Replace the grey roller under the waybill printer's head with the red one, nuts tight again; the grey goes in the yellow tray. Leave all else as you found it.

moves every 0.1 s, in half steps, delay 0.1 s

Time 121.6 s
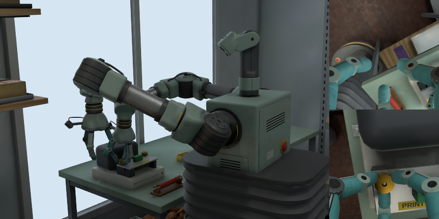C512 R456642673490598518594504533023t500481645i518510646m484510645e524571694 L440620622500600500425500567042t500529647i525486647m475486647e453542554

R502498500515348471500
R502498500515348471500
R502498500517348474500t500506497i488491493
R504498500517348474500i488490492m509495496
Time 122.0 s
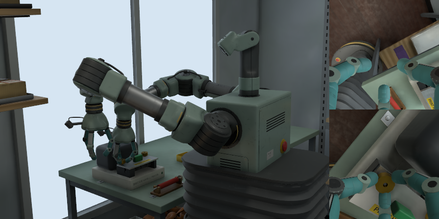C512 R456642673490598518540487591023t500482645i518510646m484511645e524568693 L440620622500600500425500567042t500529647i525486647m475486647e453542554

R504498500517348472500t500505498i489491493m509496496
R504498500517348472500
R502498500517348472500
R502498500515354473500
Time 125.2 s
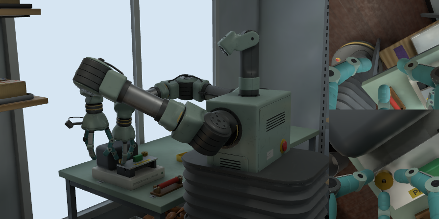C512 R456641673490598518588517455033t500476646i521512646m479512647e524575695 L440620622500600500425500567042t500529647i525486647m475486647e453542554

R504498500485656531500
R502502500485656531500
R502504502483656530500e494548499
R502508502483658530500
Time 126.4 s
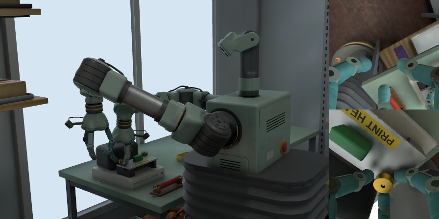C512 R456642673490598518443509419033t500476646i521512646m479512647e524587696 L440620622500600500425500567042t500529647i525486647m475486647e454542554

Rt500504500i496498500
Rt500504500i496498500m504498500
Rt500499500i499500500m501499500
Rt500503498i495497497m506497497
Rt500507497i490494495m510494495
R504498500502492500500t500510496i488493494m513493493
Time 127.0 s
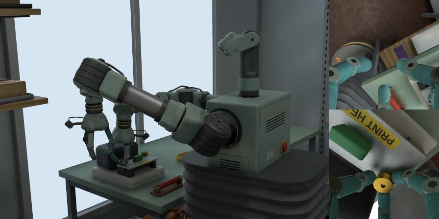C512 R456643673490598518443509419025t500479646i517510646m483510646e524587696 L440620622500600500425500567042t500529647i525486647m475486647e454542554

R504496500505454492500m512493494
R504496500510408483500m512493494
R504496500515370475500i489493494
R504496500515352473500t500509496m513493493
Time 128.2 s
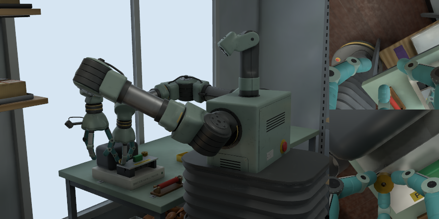C512 R456643673490598518598513483022t500480646i517510646m485509644e524575695 L440620622500600500425500567042t500529647i525486647m475486647e453542554

R502498500517344470500i484490491m513493495
R502498500517344470500t500511495i483490490m513493494
R502498500517344472500i483489490
R502498500517342472500m514492493
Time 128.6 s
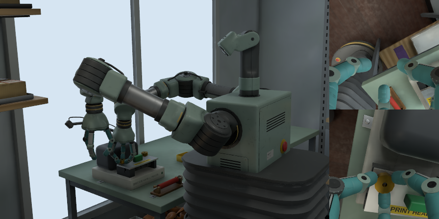C512 R456642673490598518578496563022t500481645i517511646m485509645e524570694 L440620622500600500425500567042t500529647i525486647m475486647e453542554

R502498500517342472500
R504498500517342472500
R504498500517342472500
R504498500517342472500
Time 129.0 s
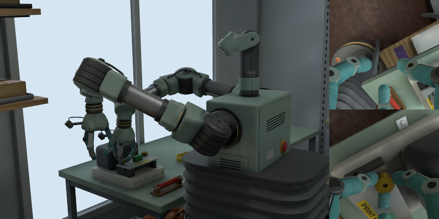C512 R456642673490598518492481598022t500482644i516511646m484510646e524566692 L440620622500600500425500567042t500529647i525486647m475486647e453542554

R502498500517342472500t500509496i484487489m517492492
R502498500517350472500
R502498500512390479500
R504498500507436489500m519492490
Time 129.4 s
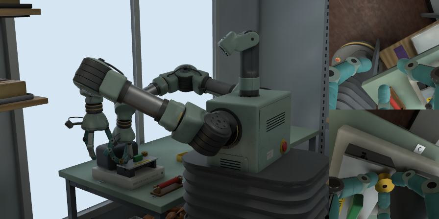C512 R456642673490598518427480566022t500482644i515511645m483510647e524563691 L440620622500600500425500567042t500529647i525486647m475486647e453542554

hold
Rt500505498i491490494m514496493
hold
hold
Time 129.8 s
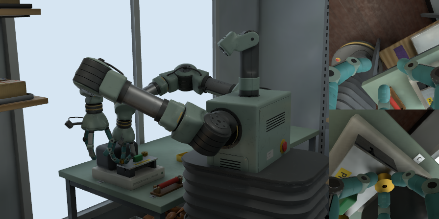C512 R456642673490598518416482550022t500482644i516511645m483510647e524563690 L440620622500600500425500567042t500529647i525486647m475486647e453542554

Rt500504499i492492496m511496495
Rt500501500i497498499m504498499
Rt500499500i500501500m499500500
Rt500498500i501501500m498501500
R502500500i501501500
hold
R502496500500508502500
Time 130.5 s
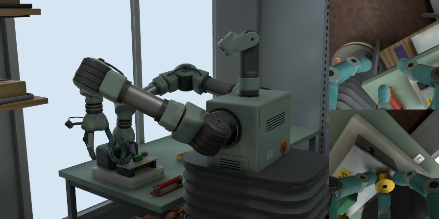C512 R456642673490598518416482550027t500479645i517512646m481511647e524563690 L440620622500600500425500567042t500529647i525486647m475486647e453542554

R504490498495546510500t500501500
R504482496490592517500e500510504
R504484498487630525500
R504488498485648527500
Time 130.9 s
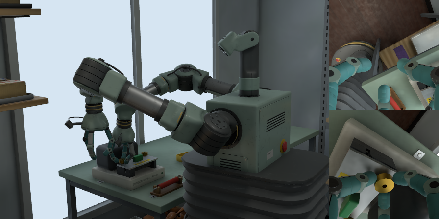C512 R456642673490598518427480566027t500480645i518512646m480512647e524563691 L440620622500600500425500567042t500529647i525486647m475486647e453542554

R504494500485654529500i501500500m499500500
R504496500485656529500t500498501i502500500m498501500
R504498500485656531500t500497501i503500500
R504498500485656531500t500496501
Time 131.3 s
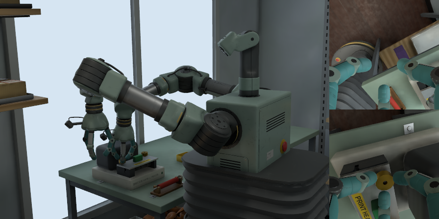C512 R456641672490598518500482598028t500480645i518512646m480512647e524565692 L440620622500600500425500567042t500529647i525486647m475486647e453542554

R504498500483658530500t500497501i502500501
R504498500483658530500
R502496500483658530500e497534508
R502498500485656531500
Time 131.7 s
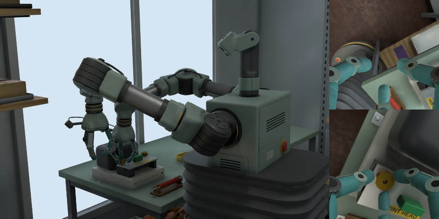C512 R456641673490598518576496565033t500476646i521513647m479513647e524568693 L440620622500600500425500567042t500529647i525486647m475486647e453542554

R504498500485656531500
R504498500485658531500
R504498500483658528500
R502496500483658530500
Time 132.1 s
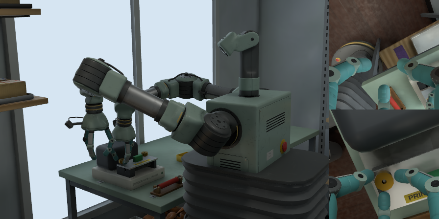C512 R456641673490598519596515475033t500476646i521513647m479513647e524573695 L440620622500600500425500567042t500529647i525486647m475486647e453542554

R502496500483656530500
R504498500485656531500
R504502500485656529500
R502506502483658528500e498548502
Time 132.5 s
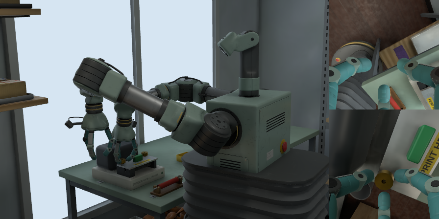C512 R456641673489598518541521411033t500476646i521513647m479513647e524578696 L440620622500600500425500567042t500529647i525486647m475486647e453542554

R502508502483658530500
R502508502485650529500
R504506502490610521500
R504502500493564511500
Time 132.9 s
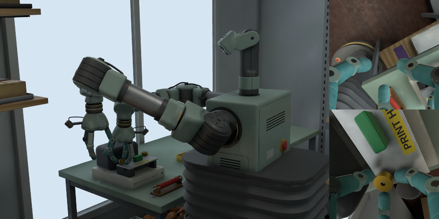C512 R456642673490598518468514406033t500476646i521513647m479513647e524583696 L440619622500600500425500567042t500529647i525486647m475486647e453542554

hold
hold
R502498500
hold
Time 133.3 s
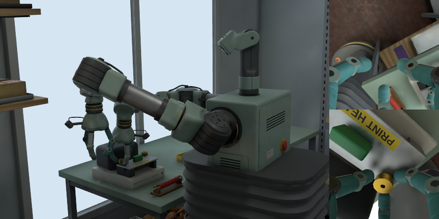C512 R456642673490598518443509419033t500476646i521512647m479513647e524586696 L440620622500600500425500567042t500529647i525486647m475486647e453542554

Rt500504500i496498500m505497499
Rt500505500i495497500
Rt500505500
Rt500502499i497498498m503498498
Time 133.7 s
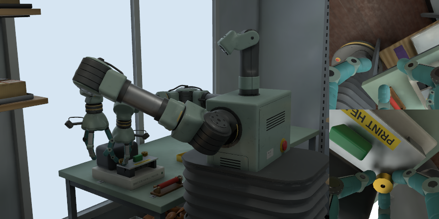C512 R456642673490598518443509419026t500479647i518510647m482511647e524586696 L440620622500600500425500567042t500529647i525486647m475486647e453542554

Rt500507497i491495495m509494496
Rt500512494i485491491m515491492
R504498500502492500500t500513494i484491491m517490491
R504496500505454492500
R504496500510408483500
R504496500515370475500i486491492
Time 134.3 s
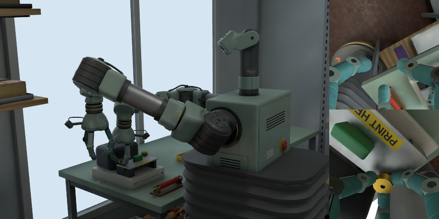C512 R456643673490598518460513409022t500480646i515510645m483509646e524584696 L440620622500600500425500567042t500529647i525486647m475486647e453542554

R502496500515352473500
R502496500515346471500
R502496500515344471500
R502496500517344472500t500513494m515493493e497474492
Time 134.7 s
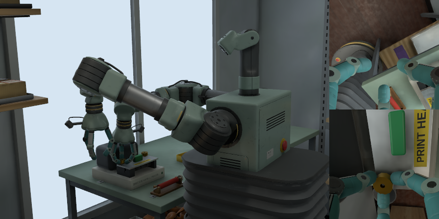C512 R456643673490598518529520407022t500480646i516510645m484508645e524580696 L440620622500600500425500567042t500529647i525486647m475486647e453542554

R502496500517344472500
R504496500517342472500
R502496500517342470500
R502496500517342472500i485489491m514493494
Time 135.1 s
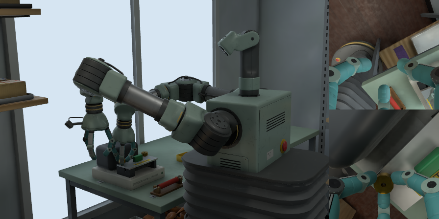C512 R456643673490598518595515473022t500480646i516510646m485508645e524574695 L440620622500600500425500567042t500529647i525486647m475486647e453542554

R502498500517344472500
R502498500517344472500
R502498500517342472500
R502498500517342472500
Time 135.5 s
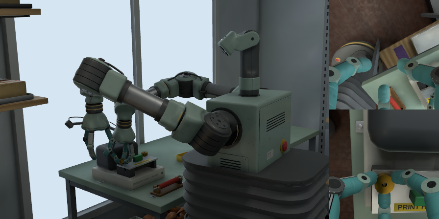C512 R456642673490598518589501545022t500481645i517510647m485510645e524570694 L440620622500600500425500567042t500529647i525486647m475486647e453542554

R502498500517342472500
R504498500517342472500
R504498500517342472500
R504498500517342472500t500510496i484488490m515491492
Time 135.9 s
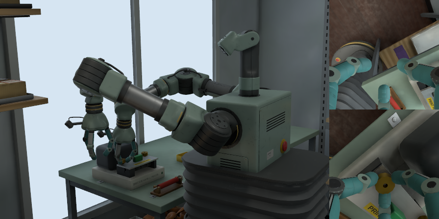C512 R456642673490598518524485596022t500482645i517510647m484510646e524567692 L440620622500600500425500567042t500529647i525486647m475486647e453542554

R504500500517342472500
R502500500517344472500e495494489
R502498500517350472500
R502498500514390479500t500509496m517491491
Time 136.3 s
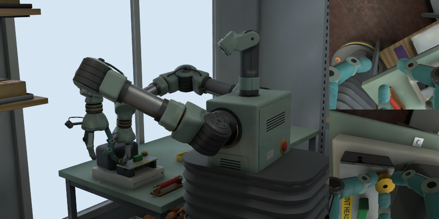C512 R456642673490598518442480579022t500482645i516511646m483510646e524564691 L440620622500600500425500567042t500529647i525486647m475486647e453542554

hold
Ri486488491m519492490
R504500500502490498500
hold
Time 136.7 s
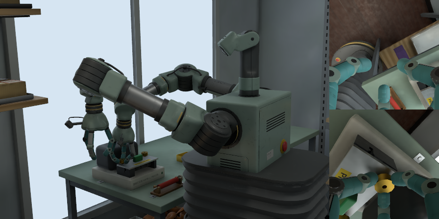C512 R456642673490598518416482551022t500482645i515510645m483510647e524563690 L440620622500600500425500567042t500529647i525486647m475486647e453542554

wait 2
Rt500507497i490491494m514494492
Rt500502499i496497498m505498498
Rt500499500i501500500m499500500
Rt500498500i502501500m498501500
R502498500t500498500
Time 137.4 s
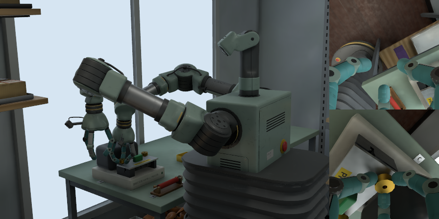C512 R456642673490598518415482550026t500480645i517512646m481511647e524563690 L440620622500600500425500567042t500529647i525486647m475486647e453542554

hold
R502496500498508502500t500499500
R504488498495548510500
R504484498490594519500
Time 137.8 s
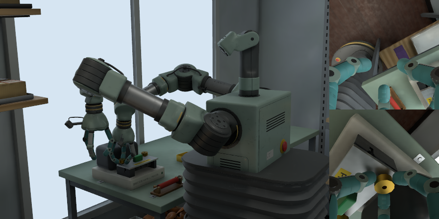C512 R456642673490598518418482555027t500479645i518512646m480511647e524563690 L440620622500600500425500567042t500529647i525486647m475486647e453542554

R506484499487630525500t500501500
R504488498485648529500
R504494498485654529500i501500500m499501500
R504496500485656531500t500498501i502500501e497526508
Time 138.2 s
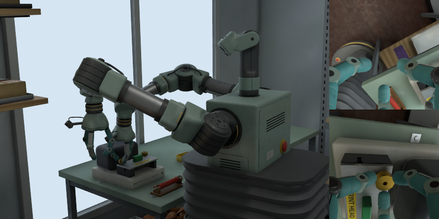C512 R456640672490598518479480596027t500480645i518512646m480511647e524563691 L440620622500600500425500567042t500529647i525486647m475486647e453542554

R504498500483656530500t500497502i503500501
R504498500483656530500
R504498500483656530500t500498501
R502498500485658531500
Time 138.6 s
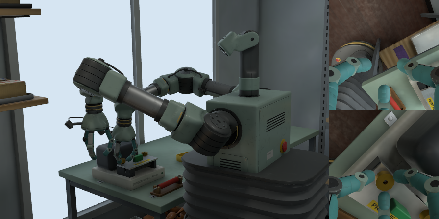C512 R456641672490598518551490585031t500477647i520512646m479512647e524566692 L440620622500600500425500567042t500529647i525486647m475486647e453542554

R502496500485658531500t500499500
R502496500485658529500
R504498500483658528500
R504498500483658530500e497538508
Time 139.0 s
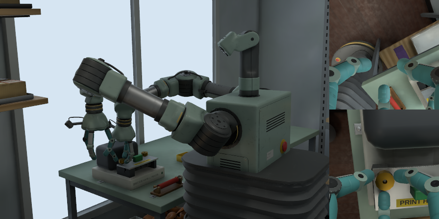C512 R456640672490598518599509507032t500476647i520512646m479512647e524570694 L440620622500600500425500567042t500529647i525486647m475486647e453542554

R504498500485656531500
R504498500485656531500
R504496500485656529500
R504498500483658530500
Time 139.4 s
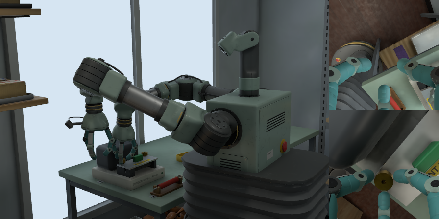C512 R456641673490598518568520430032t500476647i521512646m479512647e524575695 L440620622500600500425500567042t500529647i525486647m475486647e453542554

R502502500483658530500
R502506502483658530500
R502508502485656529500
R502508502485650529500
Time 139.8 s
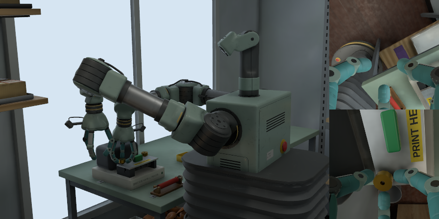C512 R456641673490598518488517402032t500476647i521512646m479512647e524581696 L440620622500600500425500567042t500529647i525486647m475486647e453542554

R502506502490610521500
R502502500493564513500
hold
hold
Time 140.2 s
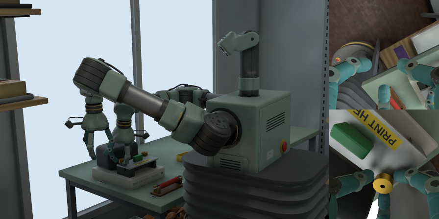C512 R456642673490598518444510418032t500476647i521512646m479512647e524584696 L440620622500600500425500567042t500529647i525486647m475486647e453542554

R504498500500502500500i501501500
hold
Rt500504500i497498500m504497500
Rt500505500m505497500
Rt500505500i496498501
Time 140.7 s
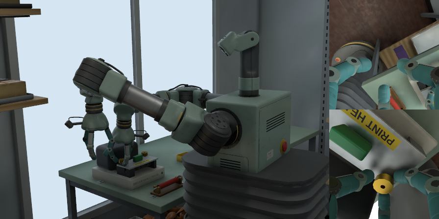C512 R456643673490598518443509419031t500477647i520512646m480512647e524585696 L440620622500600500425500567042t500529647i525486647m475486647e453542554

Rt500502499i498499499m504498498
Rt500506497i493496496m509495495
Rt500509496i489494494m513492493
R504496500500494500500t500509496
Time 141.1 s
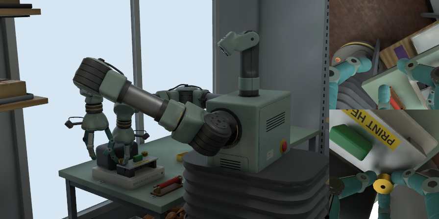C512 R456643673490598518443509419023t500480646i517509646m483510646e524585696 L440620622500600500425500567042t500529647i525486647m475486647e453542554

R504496500505458492500m511493494
R504496500510416485500
R504496500512380477500i491494495
R502496500513364475500m512494494
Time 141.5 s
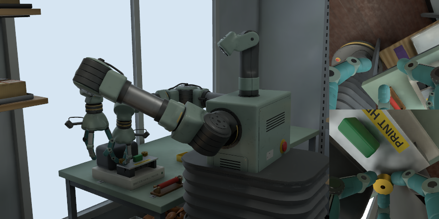C512 R456643673490598519465514407023t500480646i516510645m483509646e524583696 L440620622500600500425500567042t500529647i525486647m475486647e453542554

R502496500515358473500
R502496500515358473500
R504496500515356473500e495478491
R504496500515356473500m510495496
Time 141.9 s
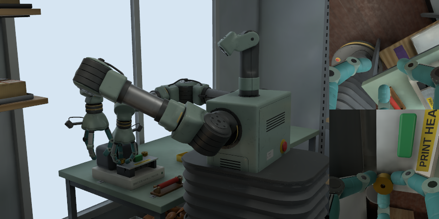C512 R456643673490598518549521416023t500480646i517510645m484508645e524577695 L440620622500600500425500567042t500529647i525486647m475486647e453542554

R504496500515356473500
R504496500515356473500
R504496500517356474500
R502496500517356474500
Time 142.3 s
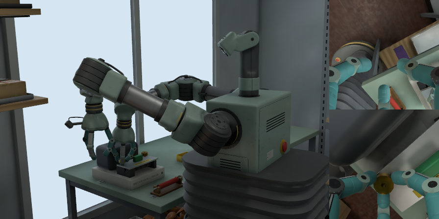C512 R456642673490598518596514477023t500480646i517510646m484508645e524573695 L440620622500600500425500567042t500529647i525486647m475486647e453542554

R502498500517356474500t500509496i491493495m510496496
R502498500515356473500
R502498500515356473500
R502498500515356473500
